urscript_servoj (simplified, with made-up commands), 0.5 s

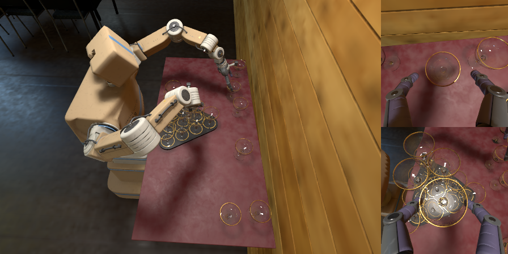R joints 140 15 -113 95 -33 44 -170, 391 6 252, -6 52 -85, 99 11 0, 85, tips 0 -53 146, 0 49 147. L joints 121 27 -122 67 -54 9 -138, 643 311 142, 51 -3 -86, -5 -100 0, 108, tips 0 62 146, 0 -62 147. Torso joints 306. Base. Camera 425 -617 1009, -3 55 -84, 100 5 0
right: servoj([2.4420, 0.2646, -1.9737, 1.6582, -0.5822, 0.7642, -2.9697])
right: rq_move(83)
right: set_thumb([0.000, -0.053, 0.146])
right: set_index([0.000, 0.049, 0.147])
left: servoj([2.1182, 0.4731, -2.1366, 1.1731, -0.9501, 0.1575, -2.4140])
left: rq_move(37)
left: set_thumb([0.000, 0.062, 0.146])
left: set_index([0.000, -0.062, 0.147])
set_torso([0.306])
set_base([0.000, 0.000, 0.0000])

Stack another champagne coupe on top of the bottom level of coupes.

right: servoj([2.4546, 0.2191, -1.9911, 1.6533, -0.5145, 0.7820, -2.9574])
right: rq_move(112)
right: set_thumb([0.000, -0.039, 0.146])
right: set_index([0.000, 0.028, 0.145])
left: servoj([2.0654, 0.4281, -2.1471, 1.0761, -0.9175, 0.1393, -2.3948])
left: rq_move(36)
set_base([0.000, 0.000, -0.0002])
